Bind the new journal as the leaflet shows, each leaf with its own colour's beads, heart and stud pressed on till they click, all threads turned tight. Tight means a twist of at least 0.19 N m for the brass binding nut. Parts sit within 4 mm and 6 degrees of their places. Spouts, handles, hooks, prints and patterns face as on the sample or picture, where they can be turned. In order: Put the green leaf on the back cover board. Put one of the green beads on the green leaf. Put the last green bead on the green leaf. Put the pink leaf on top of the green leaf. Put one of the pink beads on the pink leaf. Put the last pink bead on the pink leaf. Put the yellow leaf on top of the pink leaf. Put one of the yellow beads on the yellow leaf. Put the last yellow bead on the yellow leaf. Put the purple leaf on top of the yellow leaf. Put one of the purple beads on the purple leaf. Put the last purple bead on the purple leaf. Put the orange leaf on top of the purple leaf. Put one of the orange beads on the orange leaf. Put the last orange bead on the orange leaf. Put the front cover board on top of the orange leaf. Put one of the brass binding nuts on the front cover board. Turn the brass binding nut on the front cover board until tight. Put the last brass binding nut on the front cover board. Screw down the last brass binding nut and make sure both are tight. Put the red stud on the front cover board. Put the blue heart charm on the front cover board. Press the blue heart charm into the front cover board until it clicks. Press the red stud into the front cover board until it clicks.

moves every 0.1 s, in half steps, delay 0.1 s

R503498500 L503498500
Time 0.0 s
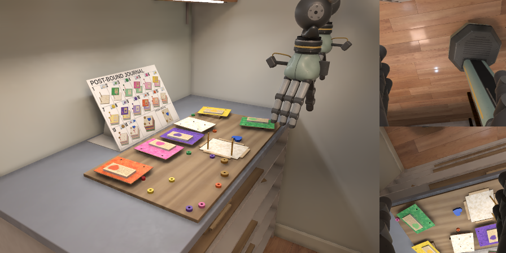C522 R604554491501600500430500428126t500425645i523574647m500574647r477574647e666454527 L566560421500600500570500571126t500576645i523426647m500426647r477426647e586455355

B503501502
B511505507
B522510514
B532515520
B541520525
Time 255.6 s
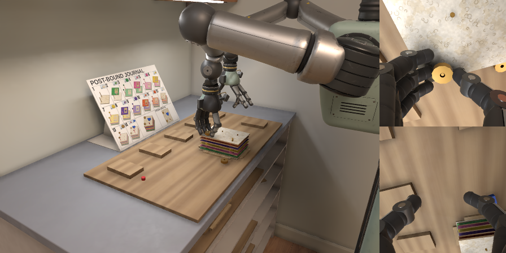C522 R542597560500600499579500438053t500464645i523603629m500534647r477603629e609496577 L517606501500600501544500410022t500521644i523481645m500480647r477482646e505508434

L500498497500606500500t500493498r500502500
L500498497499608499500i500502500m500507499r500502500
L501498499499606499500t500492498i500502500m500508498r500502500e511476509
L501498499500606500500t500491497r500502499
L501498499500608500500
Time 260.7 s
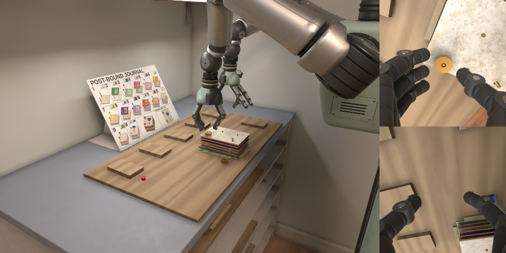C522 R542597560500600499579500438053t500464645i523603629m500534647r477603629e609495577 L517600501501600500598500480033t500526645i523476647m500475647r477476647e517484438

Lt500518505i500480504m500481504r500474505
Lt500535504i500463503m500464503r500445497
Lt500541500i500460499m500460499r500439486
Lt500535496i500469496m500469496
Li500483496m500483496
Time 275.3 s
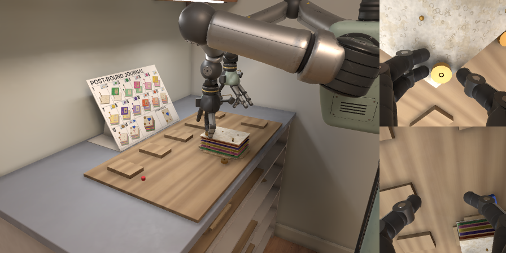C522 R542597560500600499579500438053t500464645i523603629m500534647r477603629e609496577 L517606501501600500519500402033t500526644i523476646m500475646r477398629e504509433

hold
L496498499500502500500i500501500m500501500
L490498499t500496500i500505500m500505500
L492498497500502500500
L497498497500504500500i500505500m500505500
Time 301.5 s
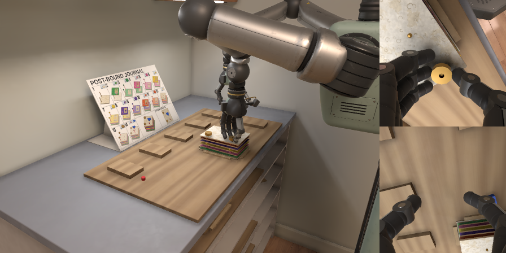C522 R542597560500600499579500438053t500464645i523603629m500534647r477603629e609496577 L538606488501600501505501400022t500519644i523483646m500479647r477482646e505504430

L501498499500606500500t500492497i500503499m500507498r500502499
L501498499500606500500e507484504
L501498499500604500500t500492497i500503499m500509497r500503499
L501498499500604500500r500502500e508482506
L504498499501604499500m500508498
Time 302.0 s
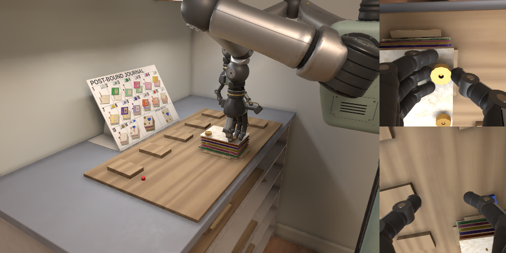C522 R542597560500600499579500438053t500464645i523603629m500534647r477603629e609495577 L538606488501600500419501441021t500519644i523487645m500480647r477485645e507499431

L504498499501606499500e510480504
L503498500501606501500
L504498499501606501500
L504498499500606500500m500508498e513480507
L504500499500604500500
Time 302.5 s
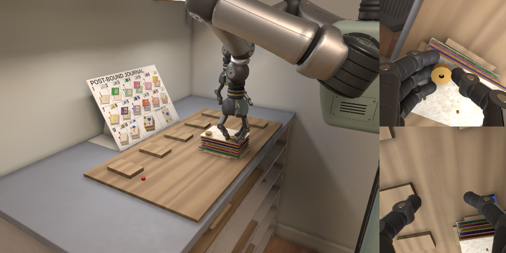C522 R542597560500600499579500438053t500464645i523603629m500534647r477603629e609496577 L538606488501600500407501536021t500519644i523487645m500480647r477486645e509493432

L503498497500604500500t500491497
L504498496500606500500e513482507
L504498496500606500500
L504498496500606500500
L503498494500606500500e514480509
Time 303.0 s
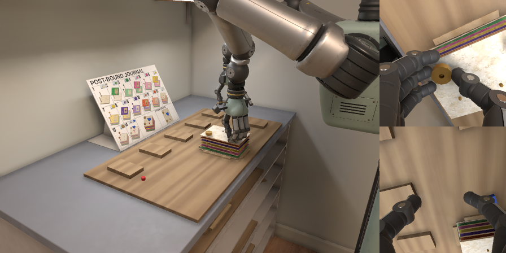C522 R542597560500600499579500438053t500464645i523603629m500534647r477603629e609496577 L538606489501600500469500595021t500519644i523487645m500480647r477486645e513488434

L501500496500606500500
L501500496500606500500
L501498493500606500500e517478506
L501498493500606500500
L501498493500606500500
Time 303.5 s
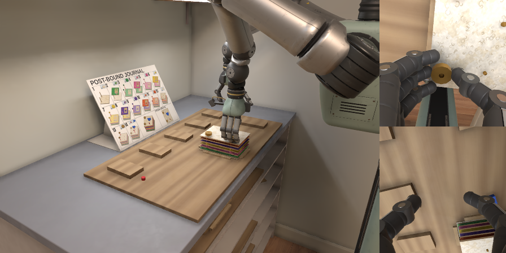C522 R542597560500600499579500438053t500464645i523603629m500534647r477603629e609496577 L538606489501600500563499578022t500519644i523487645m500480647r477486645e518483437

L501498496500606500500m500509497
L501498496500604500500e497504500
L500498494500604500500t500492498
L499500496500604500500
L499498496500604500500
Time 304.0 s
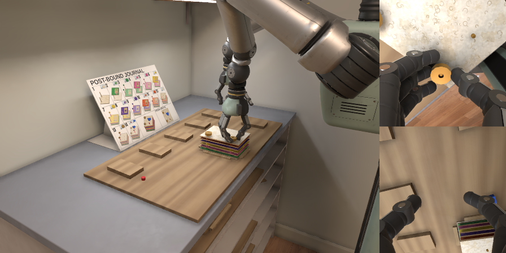C522 R542597560500600499579500438053t500464645i523603629m500534647r477603629e609495577 L539606488501600500600499490021t500519644i523487645m500480647r477486645e520481438

L499498496500598500500e518482507
L499498496501562501500
L499498496500522500500t500493498i500499501m500508498
L497498497t500494498r500499501
Lt500495498m500507498
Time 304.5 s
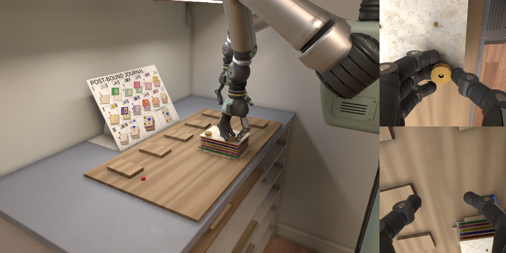C522 R542597560500600499579500438053t500464645i523603629m500534647r477603629e609496577 L539606488501600500578499438022t500519645i523487645m500479647r477486645e522478439

Lt500496498i500499500
L499498496501498501500t500497499i500499500m500506498r500499500
L499498496501500501500t500498499m500504499
L500498497500504500500t500499500i500501500m500501500r500500499
L500498497500502500500t500499500i500501500m500499500r500499500
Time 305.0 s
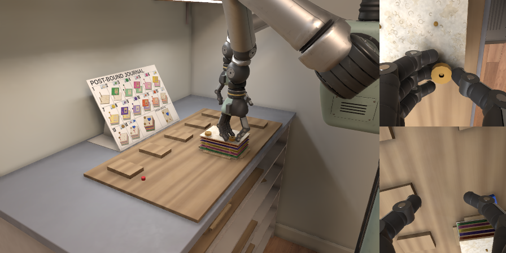C522 R542597560500600499579500438053t500464645i523603629m500534647r477603629e609496577 L539606488501600501577500437023t500520645i523486646m500479647r477484646e522478439

L500498497500488500500t500501500i500499500
L500500497500464500500i500498500m500499500
L500500497500432500500t500501500m500499500r500498500
L500498497500408500500t500504500i500495500m500496500r500495500
L500498497500396500500t500505500i500492501r500493501e483518494
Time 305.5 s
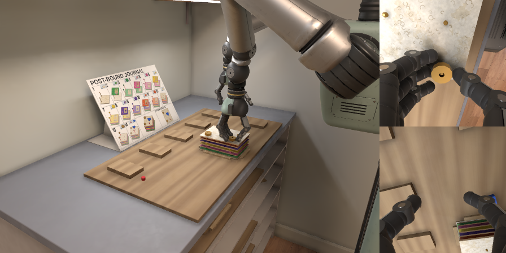C522 R542597560500600499579500438053t500464645i523603629m500534647r477603629e609496577 L538606488501600500595499469026t500521645i523484646m500478647r477483646e519481437

L501498499501396501500m500498500
L503500497500394500500i500495501r500496501
L503500497500394500500i500497500e483520494
L500498497500394500500i500498500m500501499
L501498499500396500500
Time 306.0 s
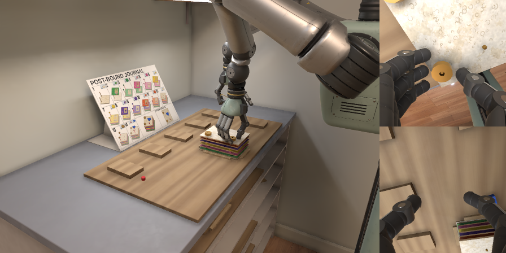C522 R542597560500600499579500438053t500464645i523603629m500534647r477603629e609496577 L538606488501600500578499562033t500526645i523476646m500475647r477476647e515485435

L501500499500394500500
L501498499499396501500e487520499
L501498499499396501500
L501498499500396500500e490520499
L500500497500396500500
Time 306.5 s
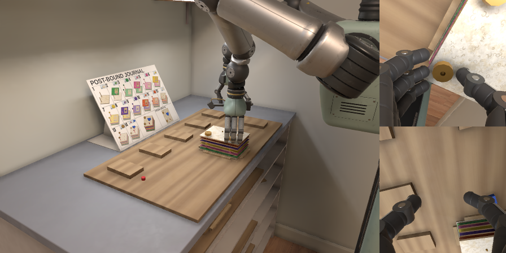C522 R542597560500600499579500438053t500464645i523603629m500534647r477603629e609495577 L538606488501600499491501600032t500526645i523476646m500476646r477476647e511491434

L500498497501396501500
L500498497500396500500e490520496
L500500497500394500500
L501500499500396500500
L503498497500396500500e492520497
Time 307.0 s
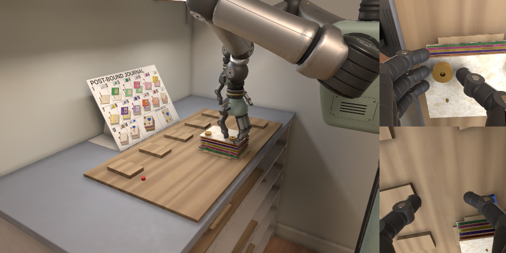C522 R542597560500600499579500438053t500464645i523603629m500534647r477603629e609496577 L538606488502600500408502539032t500526645i523476646m500476646r477476647e508497432

L501498499499394501500
L500498497499396501500
L501498499500396500500e490522496
L501500499500396500500
L500500497500396500500e493518496
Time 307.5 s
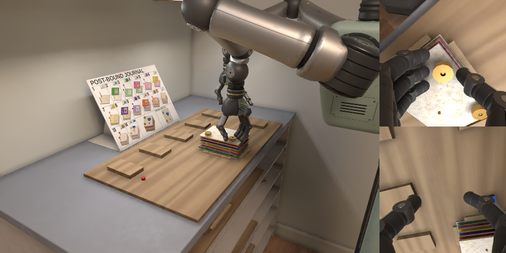C522 R542597560500600499579500438053t500464645i523603629m500534647r477603629e609495577 L538606488502600500412501452032t500526645i523476646m500476646r477476647e505502431

L500498497500396500500
L501498499500396500500
L501498499500396500500e494516497
L501498496500394500500e499506499
L501498499501394501500e504492504
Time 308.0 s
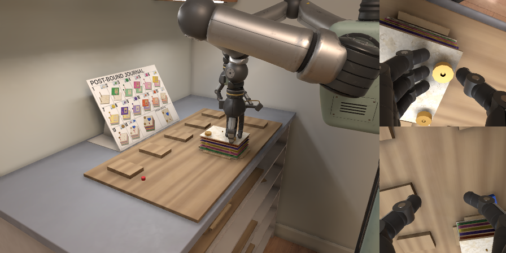C522 R542597560500600499579500438053t500464645i523603629m500534647r477603629e609496577 L538606488502600500501500400032t500526645i523476646m500476646r477476647e504506429

L501498499501396501500
L501498499500412500500e500508503
L500500497499454499500
L500498497500486500500
hold
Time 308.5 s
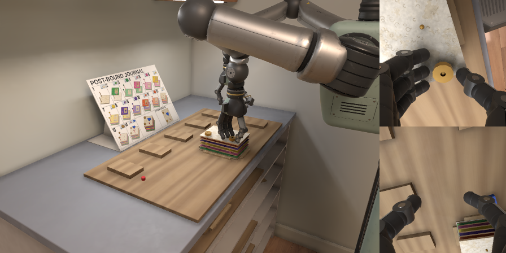C522 R542597560500600499579500438053t500464645i523603629m500534647r477603629e609496577 L538606488501600500558500418032t500526645i523476646m500476646r477476647e504506429

hold
L503500497500504500500t500497500i500502500m500502500r500503500
L503500497500506500500t500495500i500505500m500504500r500505500
L503500497500506500500t500495500r500505500
L501500499500504500500t500495500i500505500m500504500r500504500
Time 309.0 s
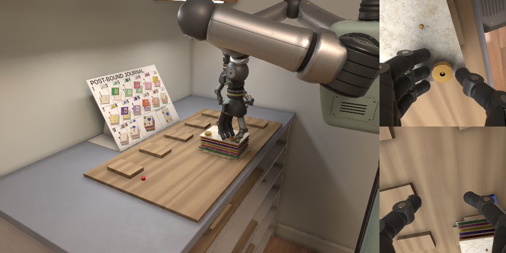C522 R542597560500600499579500438053t500464645i523603629m500534647r477603629e609496577 L538606488501600501555500417026t500522645i523479646m500479646r477480647e504506429

L501498499500504500500t500499500i500501500m500500501r500501500
L501498499500512500500t500496499i500502500m500502500r500503500
L501498499501548501500t500492497i500503499m500504499r500504499
L501498499501584501500t500489496i500505498m500506498r500505498e506486503
L501498499500602500500
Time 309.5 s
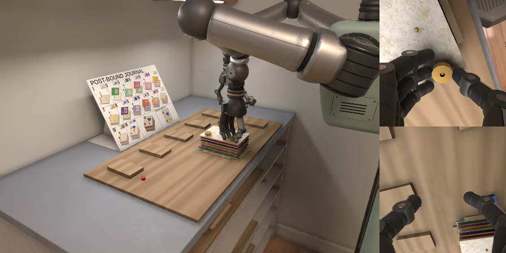C522 R542597560500600499579500438053t500464645i523603629m500534647r477603629e609496577 L538606488501600501532501405021t500519644i523483646m500480647r477484646e504504430

L501498499500604500500i500503499m500506498r500504499e506482503
L500498500500606500500m500507498r500502500
L501498499500606500500e507478501
L501498499500606500500t500492498
L501498499500604500500t500493498i500500501
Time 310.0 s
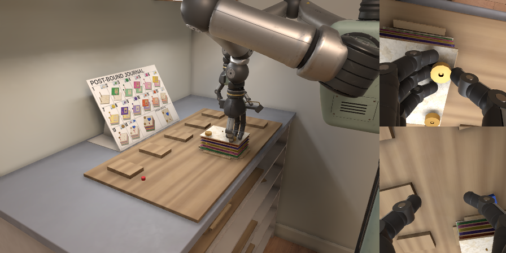C522 R542597560500600499579500438053t500464645i523603629m500534647r477603629e609496577 L538606488501600501432501427020t500518644i523486645m500480647r477488645e507499431

L501498499500606500500t500494498m500507498e507484504
L503498497503606500500t500495499i500499501m500505499r500499501
L503498497501606501500t500497499i500498500m500504499e510480504
L501498496500604500500t500498499i500498500r500498500
L501498496500606500500t500499499m500503499r500498500e513480507
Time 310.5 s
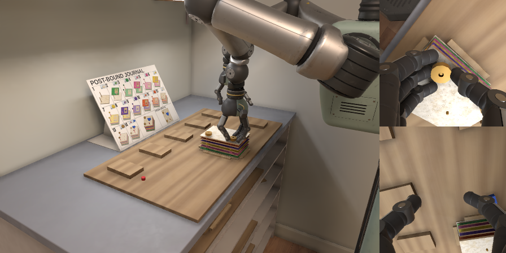C522 R542597560500600499579500438053t500464645i523603629m500534647r477603629e609496577 L538606488502600501401501517021t500518645i523485645m500479647r477487646e509494432

L500500497500606500500t500499500i500498501
L500500497501606501500t500498499m500504499
L501498496501604501500t500495499i500501500m500505499r500501500e514480509
L501498496501606501500
L500498497500604500500t500494498
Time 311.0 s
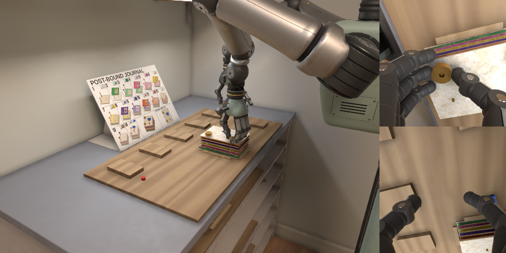C522 R542597560500600499579500438053t500464645i523603629m500534647r477603629e609495577 L538606488501600501452500587021t500519645i523484646m500480647r477486646e512488434

L500498497500604500500t500495498e516482507
L500500497500604500500t500496499m500503499r500499500
L500498497501606501500t500497499i500499500
L499498496501604501500t500498499e517480509
L499498496500604500500
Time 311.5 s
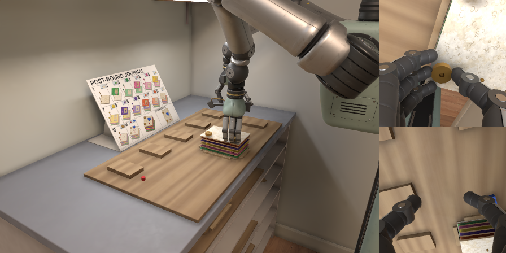C522 R542597560500600499579500438053t500464645i523603629m500534647r477603629e609496577 L538606488501600500554499584022t500520645i523484646m500480647r477485646e517483436

L499500496500606500500t500497499e506494506
L499500499500606500500t500493498i500501500m500503499r500501500e497504500
L499498499500604500500t500491498i500502500m500504499r500502500
L499498496501606501500t500491497
L499498496501604501500
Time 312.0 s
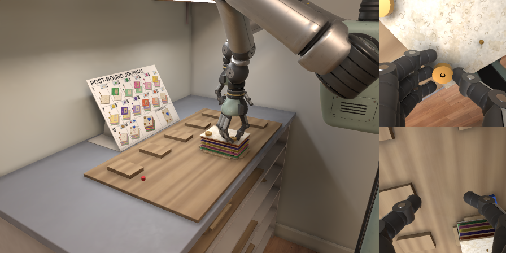C522 R542597560500600499579500438053t500464645i523603629m500534647r477603629e609496577 L538606488501600500600499510021t500519645i523485646m500481647r477486646e519481437

L500498497500604500500t500495498i500499500m500504499r500499500e518482510
L499500499500598500500t500497499m500503499
L497500497500560500500t500498499i500498500r500498500
L497498497500522500500
hold
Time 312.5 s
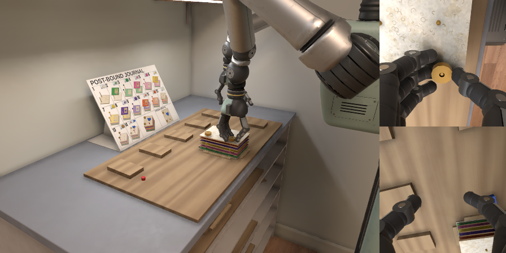C522 R542597560500600499579500438053t500464645i523603629m500534647r477603629e609496577 L538606488501600500579499438021t500519645i523484646m500480647r477486646e523478439

Lt500495499i500501500m500504499r500501500
Lt500492498i500502500r500502500
L500498497503500500500t500495499i500501500m500503500r500501500
L500498497503504500500t500499500i500499500m500501500r500499500
L499498499500500500500t500501500i500498500m500500499r500498500
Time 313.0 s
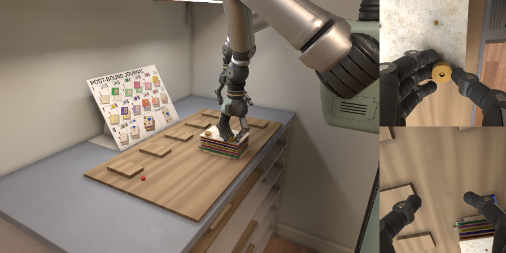C522 R542597560500600499579500438053t500464645i523603629m500534647r477603629e609496577 L538606488501600501577500436022t500519645i523485646m500480647r477486646e523477439

L499500499500488500500t500502500i500498500m500499500r500498500
L500500497500464500500i500498500r500498500
L500498497500430500500t500502499i500498500m500498500r500498500e489510497
L501498499500406500500t500505500i500495500m500495500r500495500
L503498500500398500500t500506500i500494501m500496500r500493501
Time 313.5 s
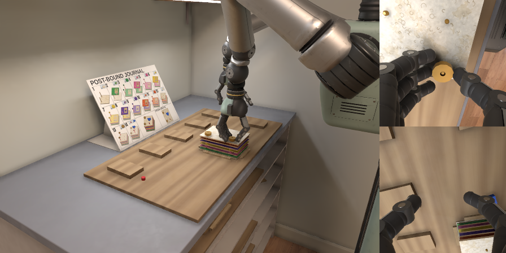C522 R542597560500600499579500438053t500464645i523603629m500534647r477603629e609495577 L538606488501600500598499478028t500523645i523481646m500478647r477483646e520479438

L501500499499396501500m500498500r500493501
L500500497499394501500t500502500e484520496
L501498496501394501500i500498500
L503498497501396501500t500499500
L501498499500396500500e486520497
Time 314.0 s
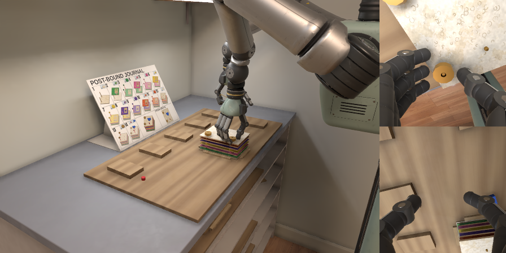C522 R542597560500600499579500438053t500464645i523603629m500534647r477603629e609496577 L538606488500600500578500562034t500527645i523476647m500476647r477476647e515485436

L500498500500394500500
L501500499500394500500
L503500497500396500500
L503498497499396501500e487520499
L501498499499396501500
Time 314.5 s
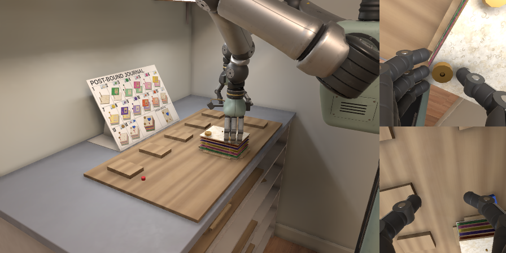C522 R542597560500600499579500438053t500464645i523603629m500534647r477603629e609495577 L538606488501600499482501598033t500526645i523476647m500476647r477476647e511491434

L501498499500394500500e490516496
L500500497500396500500
L501500496500394500500
L501498499500396500500
L501498499500394500500e490520496
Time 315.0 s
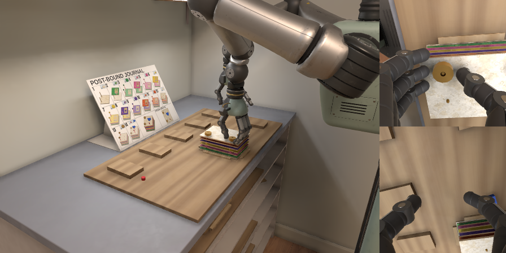C522 R542597560500600499579500438053t500464645i523603629m500534647r477603629e609496577 L538606488502600499408502539033t500526645i523476647m500476647r477476647e508496432

L500498497499394501500
L501498499499394501500
L501500499500396500500e492522497
L501500499500396500500
L501498496500396500500
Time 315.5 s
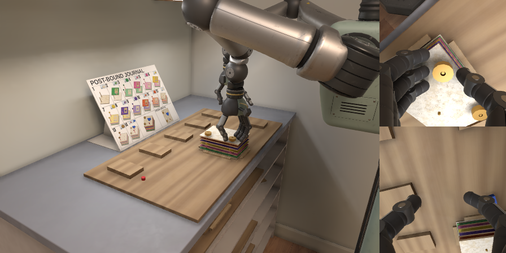C522 R542597560500600499579500438053t500464645i523603629m500534647r477603629e609495577 L538606489502600500417502444033t500526645i523476647m500476647r477476647e506501431

L501498496499396501500e492516494
L503500497499396501500
L501498499501394501500
L501498499501394501500e493518496
L501498499500396500500
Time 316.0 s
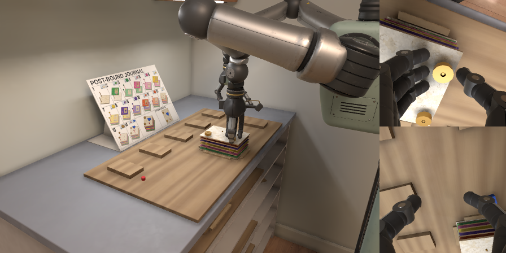C522 R542597560500600499579500438053t500464645i523603629m500534647r477603629e609495577 L538606488502600501491501400033t500526645i523476647m500476647r477476647e504506429

L501498499500396500500e501498501
L500500497500410500500e506486503
L501498499500452500500
hold
hold
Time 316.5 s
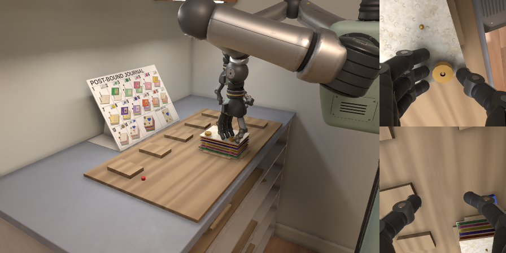C522 R542597560500600499579500438053t500464645i523603629m500534647r477603629e609495577 L538606489501600501558500418033t500526645i523476647m500476647r477476647e504505430

L500500497500502500500t500498500i500501500m500501500r500501500
L500500497500504500500t500495500i500505500m500505500r500505500
L501500496500506500500t500494500
L501500496500506500500t500495500i500505500m500505500r500505500
L500498497500506500500i500501500m500501500r500501500
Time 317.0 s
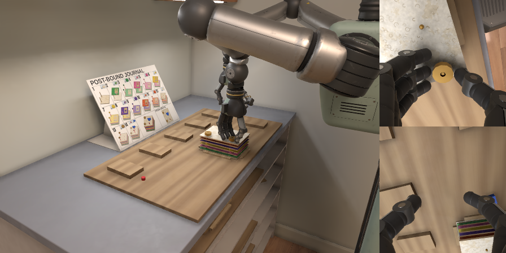C522 R542597560500600499579500438053t500464645i523603629m500534647r477603629e609496577 L538606488502600501555500417025t500522645i523480647m500479647r477480647e504505430

L500498497500512500500t500495498i500502499m500503499r500502499
L501500499501546501500t500491496i500503498m500505498r500503498
L501500499501584501500t500490496i500504499m500506498r500504499e506482503
L501498499501602501500t500490496i500504499m500507498r500504499
L500498500500604500500t500491497m500508498
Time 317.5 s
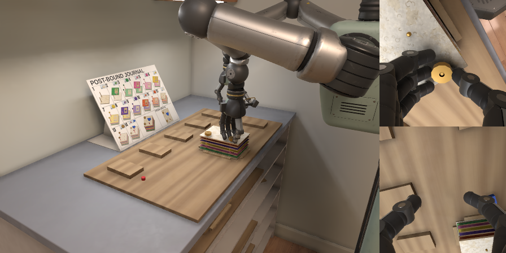C522 R542597560500600499579500438053t500464645i523603629m500534647r477603629e609496577 L538606488501600501504501400022t500519644i523484645m500479647r477485645e505502430

L500498500500606500500e507482504
L501498499500604500500
L501498499501606501500r500501500
L501498499501606501500i500501500m500509498e510482504
L503498497500606500500
